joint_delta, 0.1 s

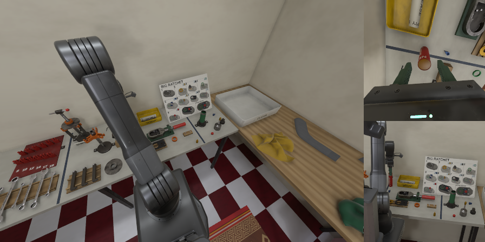R joints -17 44 78 0 58 -93, 612 98 136, 0 0 -100, -93 -36 0, 60. Torso joints 474. Camera -77 -29 719, 64 -25 -72, -36 -93 0

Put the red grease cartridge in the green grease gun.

R500512506500482500492
